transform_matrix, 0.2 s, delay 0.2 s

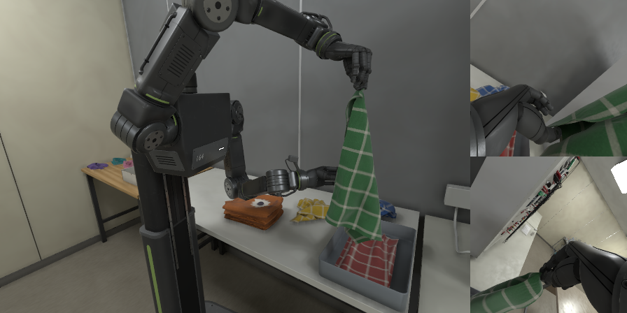R 524 64 558, 21 -18 -96, 90 -35 26, 0, tips 13 37 104, 20 45 106, 4 35 104, -11 39 102, -24 40 92. L 503 139 302, 100 -9 0, -9 -100 0, 31, tips 12 -18 105, 18 -62 105, 3 -61 105, -10 -61 103, -23 -64 92. Base. Camera 527 -567 547, -47 84 -25, 88 47 -6
right matrix: 0.387 0.899 0.208 0.524 0.918 -0.355 -0.175 0.064 -0.084 0.258 -0.962 0.558; gripper: 0.000; thumb: 0.013 0.037 0.104; index: 0.020 0.045 0.106; middle: 0.004 0.035 0.104; ring: -0.011 0.039 0.102; little: -0.024 0.040 0.092
left matrix: 0.002 -0.094 0.996 0.503 -0.001 -0.996 -0.094 0.139 1.000 -0.001 -0.002 0.302; gripper: 0.031; thumb: 0.012 -0.018 0.105; index: 0.018 -0.062 0.105; middle: 0.003 -0.061 0.105; ring: -0.010 -0.061 0.103; little: -0.023 -0.064 0.092
base: 0.000 0.000 0.000

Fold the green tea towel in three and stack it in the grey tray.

right matrix: 0.387 0.898 0.208 0.524 0.918 -0.355 -0.176 0.064 -0.084 0.259 -0.962 0.558; thumb: 0.014 0.052 0.099; index: 0.017 0.033 0.102; middle: 0.004 0.034 0.104; little: -0.023 0.040 0.092
left matrix: 0.002 -0.094 0.996 0.502 -0.001 -0.996 -0.094 0.138 1.000 -0.001 -0.002 0.310; gripper: 0.017; thumb: 0.012 -0.025 0.105; index: 0.018 -0.055 0.105; middle: 0.003 -0.052 0.106; ring: -0.010 -0.051 0.103; little: -0.023 -0.058 0.092
